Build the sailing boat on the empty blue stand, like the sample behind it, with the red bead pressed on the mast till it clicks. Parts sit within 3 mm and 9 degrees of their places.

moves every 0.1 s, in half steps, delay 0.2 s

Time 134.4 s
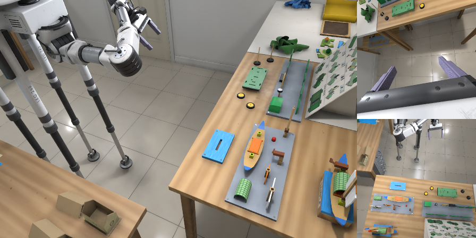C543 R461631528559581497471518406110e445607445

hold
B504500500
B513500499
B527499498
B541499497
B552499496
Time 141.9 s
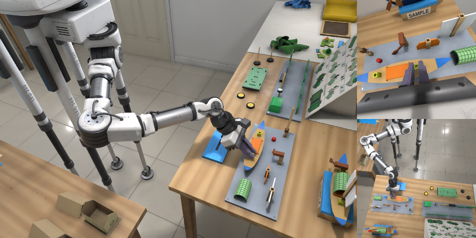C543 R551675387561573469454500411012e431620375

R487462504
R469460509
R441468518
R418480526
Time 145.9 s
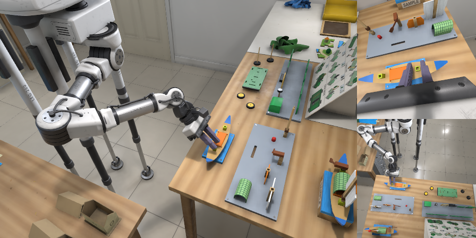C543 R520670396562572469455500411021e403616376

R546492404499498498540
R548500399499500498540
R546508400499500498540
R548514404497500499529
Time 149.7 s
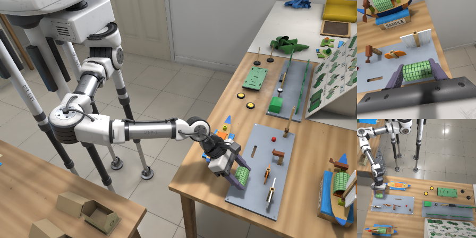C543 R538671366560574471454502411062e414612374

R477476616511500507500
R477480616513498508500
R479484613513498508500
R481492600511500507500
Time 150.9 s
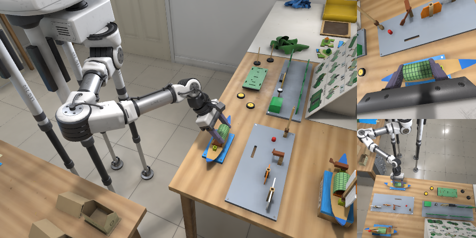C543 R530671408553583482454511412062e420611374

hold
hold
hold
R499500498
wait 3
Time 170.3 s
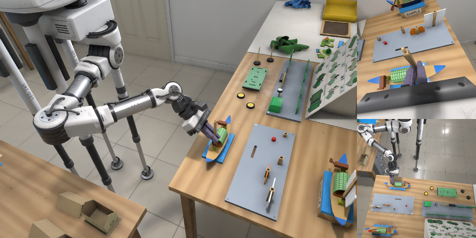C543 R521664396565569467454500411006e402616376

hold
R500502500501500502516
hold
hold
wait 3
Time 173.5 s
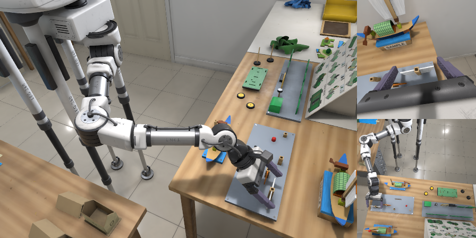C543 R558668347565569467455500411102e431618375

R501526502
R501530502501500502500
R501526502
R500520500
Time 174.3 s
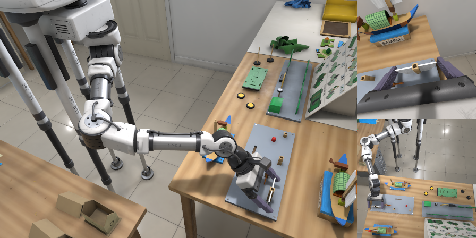C543 R558675347564570467455500411102e431622375

R500498500500500500460
R500500500500500500460
hold
R500500500500500500460
R500500500500500500460
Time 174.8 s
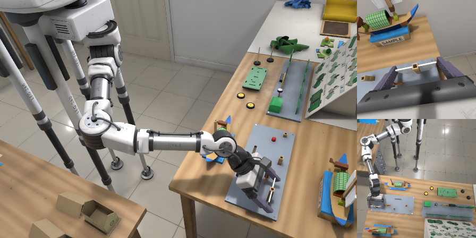C543 R558675347564570467455500411100e432622375

R500500500500500500490
R500500500500500500490
R500500500500500500490
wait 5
R500494500
R500486500
R500472500
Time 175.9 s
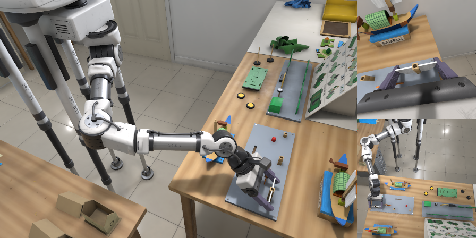C543 R558675347564570467455500411087e432622375

R500456500
R494430506
R486406517
R475398535
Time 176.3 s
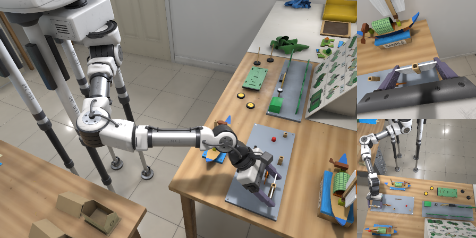C543 R558668348564570467455500411087e431619375

R463404549
R454416560
R446426569
R442434577
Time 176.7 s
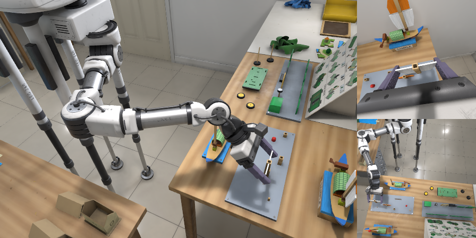C543 R552648356564569467455500411087e425609374

R439440580e448458508
R438446582e453458510
R436450585e455462512
R436450585502500499500e454462512
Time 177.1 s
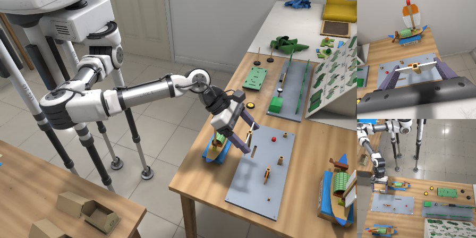C543 R538633374564569467455500411087e412598375

R436458583
R443466574
R453480563
R471502541
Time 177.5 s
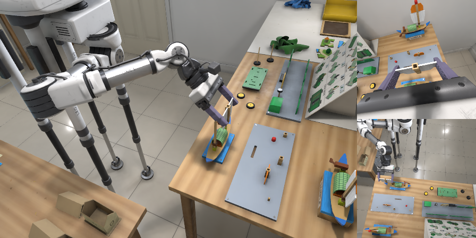C543 R527624389565569467455500411087e405593377

R486524521
R495532506
R500526500
R500514500
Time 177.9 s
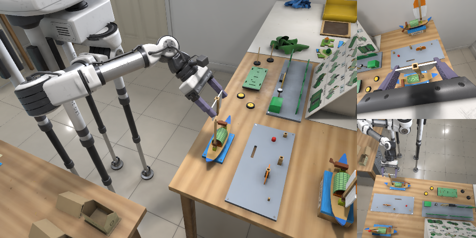C543 R521626396564569467455500411087e402593378

hold
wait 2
R500502500
R499508498
R497512499
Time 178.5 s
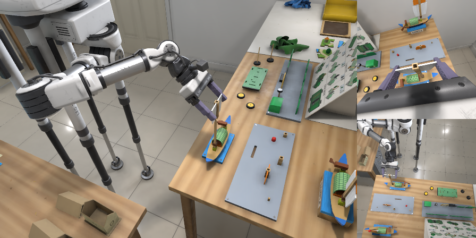C543 R521628396564569467455500411087e402594378

R497512499
R500510500
R500510500
R501510502
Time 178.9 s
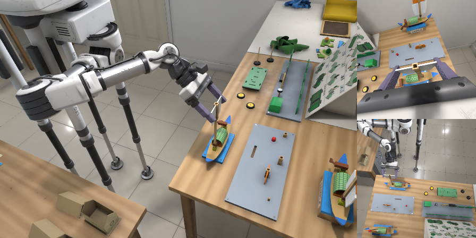C543 R521630396564569467455500411087e401595378

R500510500
R500510500
R500510500
R500508500
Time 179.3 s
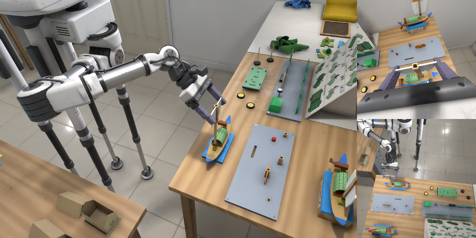C543 R521632396564569467455500411087e401596377

hold
R500502500
hold
hold
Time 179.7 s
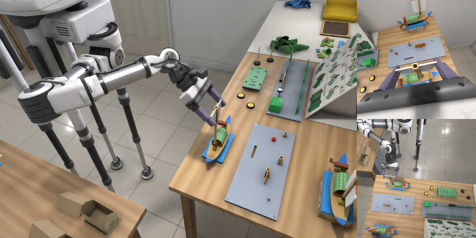C543 R521634396564569467455500411087e401597377

R500512500
R500526500e502506499
R500540500
R500546500
R500550500
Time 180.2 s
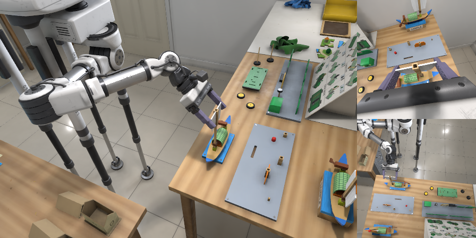C543 R521637396564569467455500411087e401598377

R500552500
R498552501
R498550501
R500546500
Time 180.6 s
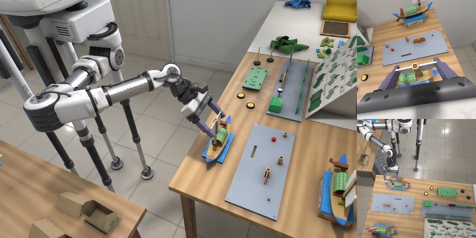C543 R521648396564569467455500411087e402604376

R500542500501500502500
R500532500
R500522500
hold
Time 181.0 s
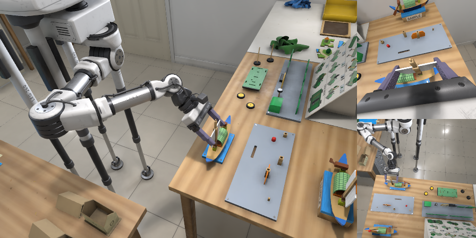C543 R521657396564570467455500411087e402610376

hold
hold
R500502500500500500515
hold
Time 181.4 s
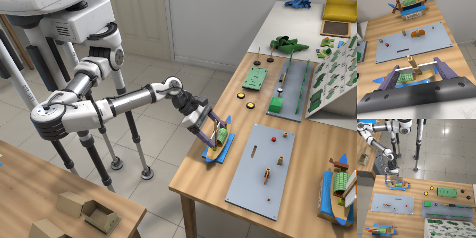C543 R521659396564569467455500411087e403611376

hold
hold
hold
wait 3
R500496500
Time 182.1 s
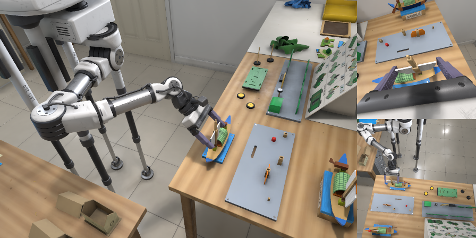C543 R521659396564570467455500411102e402612376

R500480500
R502462499
R510444493501500502500
R526440483501500504484
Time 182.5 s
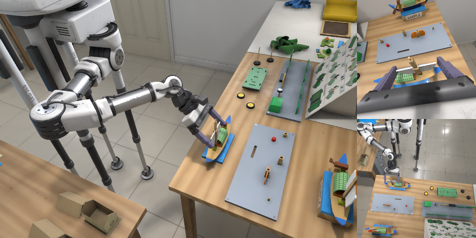C543 R521657396564570467455500411102e402610376

R549446468504500507500
R569460453505500511500
R583476445506500513500
R587488444506500513500
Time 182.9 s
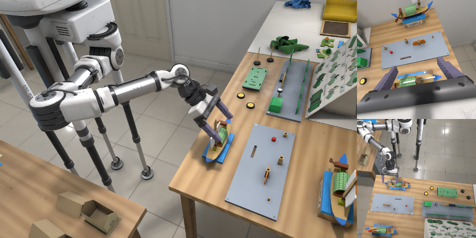C543 R528645391561573469454500411102e407602375

R587502444505500511500
R583516443505500511500
R578540447505500511500
R569560453504500511500e578526507
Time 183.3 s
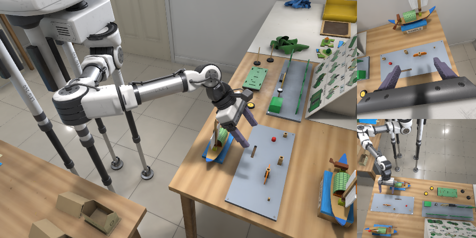C543 R546644380554580473455500411086e424598375

R554582464502500508500e561536506
R538594474502500506500e544546505
R522596483e528548504
R510588491
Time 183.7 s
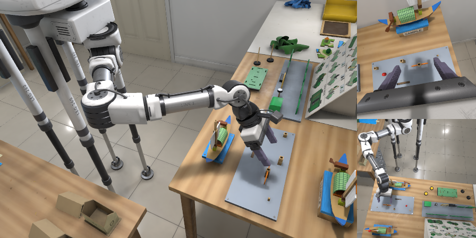C543 R559657371548584476455500411086e440603376

R503564497
R500540500
R500518500
hold
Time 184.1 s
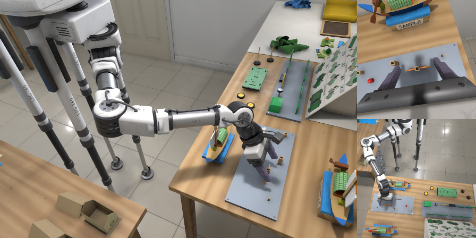C543 R561673369548585476455500411086e444613377

hold
hold
R500510500501500502500
R498522501
R499530503
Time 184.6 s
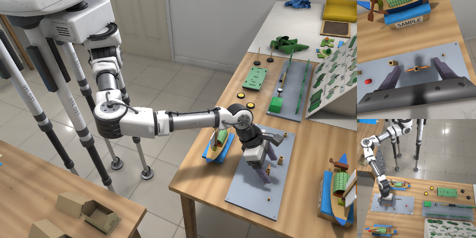C543 R561674369548585476455500411086e444614377

R499532504
R501530502
R500524500
R500512500
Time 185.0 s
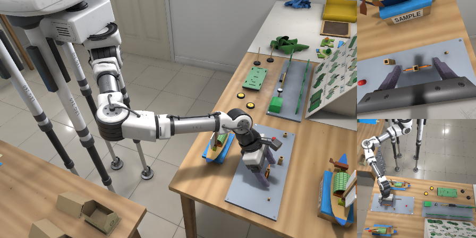C543 R561680370547585476455500411086e445616377

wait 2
R500500500500500500460
R500500500500500500460
R500500500500500500460
R500500500500500500460
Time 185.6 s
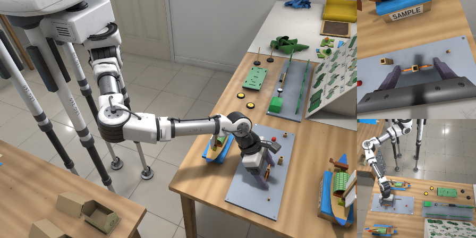C543 R561683370547585476455500411086e445618377

R500500500500500500490
R500500500500500500490
R500500500500500500490
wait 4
R500494500
R500486500
R500472500
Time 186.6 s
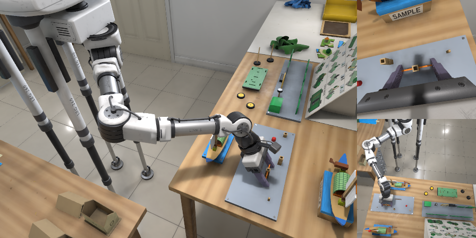C543 R561683370547585476455500411071e445618377

R500456500e499470498
R497432503
R492410507
R481400512
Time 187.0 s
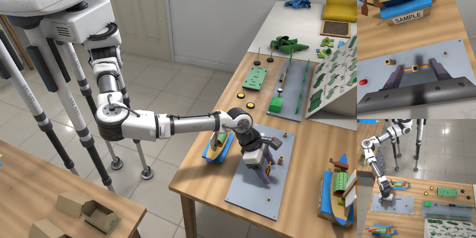C543 R561676370547585476455500411071e444613377

R468400518e472442496
R456408528e459442496
R446414536
R436428543
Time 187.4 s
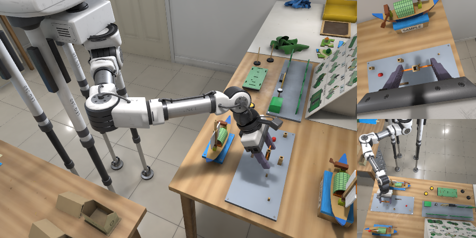C543 R556655373547585476455500411071e438601376

R429434547
R424442551e436460503
R420448552503502501500e435462506
R418456553e435468508
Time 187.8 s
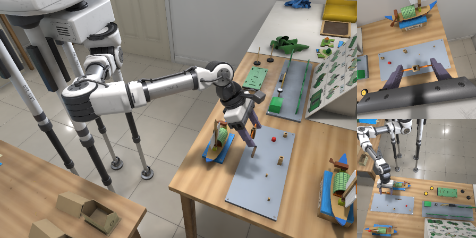C543 R543640382547585476455500411071e426593376

R422460552e435474508
R434472544e446480508
R448486535
R470510520
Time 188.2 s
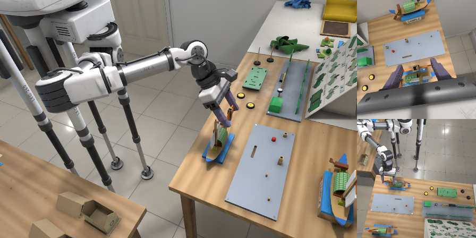C543 R528631392547585476454500411071e415588377

R488528508
R499532503
R499526503
R500512500
